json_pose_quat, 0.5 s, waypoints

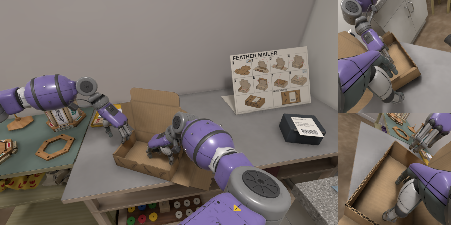R 547 -58 17, 1 0 -100, 4 100 0, 52, tips 15 2 124, 15 93 126, 6 44 74, -10 40 66. L 537 118 95, 0 14 -99, -1 99 14, 47, tips 15 -15 125, 24 -77 125, 6 -78 126, -10 -40 67. Base. Camera 146 -297 558, 75 34 -57, 37 -93 -7
{"right": {"position": [0.547, -0.058, 0.017], "rotation": [0.004, 0.019, 1.000, 0.000], "gripper": 0.052, "thumb": [0.015, 0.002, 0.124], "index": [0.015, 0.093, 0.126], "middle": [0.006, 0.044, 0.074], "ring": [-0.010, 0.040, 0.066]}, "left": {"position": [0.537, 0.118, 0.095], "rotation": [0.002, -0.004, 0.997, 0.071], "gripper": 0.047, "thumb": [0.015, -0.015, 0.125], "index": [0.024, -0.077, 0.125], "middle": [0.006, -0.078, 0.126], "ring": [-0.010, -0.040, 0.067]}, "base": [0.000, 0.000, 0.000]}

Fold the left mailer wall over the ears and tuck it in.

{"right": {"position": [0.545, -0.060, 0.006], "rotation": [0.000, 0.017, 1.000, -0.017], "gripper": 0.047, "index": [0.017, 0.086, 0.126]}, "left": {"position": [0.538, 0.127, 0.069], "rotation": [0.001, -0.004, 0.998, 0.070], "thumb": [0.015, -0.016, 0.125], "index": [0.024, -0.078, 0.126], "middle": [0.006, -0.078, 0.125]}}
